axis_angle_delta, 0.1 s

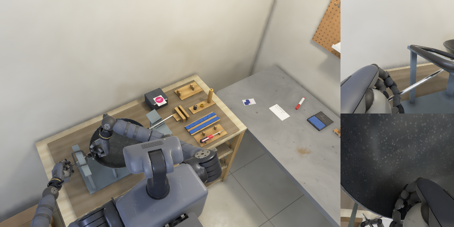R 550 122 178, 13 87 -47, -37 -40 -84, 0, tips 17 35 106, 20 53 107, 6 45 62, -10 43 56, -22 42 51. L 576 241 105, 28 -63 -72, -94 -4 -33, 0, tips 18 -39 105, 19 -53 107, 7 -45 63, -10 -43 56, -22 -41 51. Base. Camera -297 180 1478, 52 -33 -78, -51 -86 2

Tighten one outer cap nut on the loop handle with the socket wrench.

right position: 0.0 0.0 -0.1; rotation: -0.96 0.25 -0.13 0.1; gripper: 0.1; thumb: 0.0 0.4 -0.2; index: 0.0 -0.3 -0.1; middle: 0.0 -0.1 0.1; ring: 0.0 0.0 0.0; little: 0.0 0.0 0.0
left position: 0.3 -0.3 0.1; rotation: -0.16 -0.88 0.45 9.0; gripper: 0.1; thumb: 0.6 -2.6 -2.0; index: 0.8 2.7 -2.8; middle: 0.0 0.0 0.0; ring: 0.0 0.0 -0.1; little: 0.1 0.1 0.1
base: 0.0 0.0 0.0
